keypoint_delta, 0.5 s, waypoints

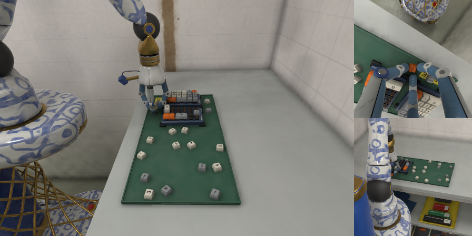R -89 344 612, -1 100 -1, 4 1 100, 21, tips 0 -19 147, 16 9 147, -16 9 146. Base. Camera 372, -2 54 84, 100 3 0

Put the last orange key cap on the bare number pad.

R499505499500500511499499491t500506500i495498500m504498500
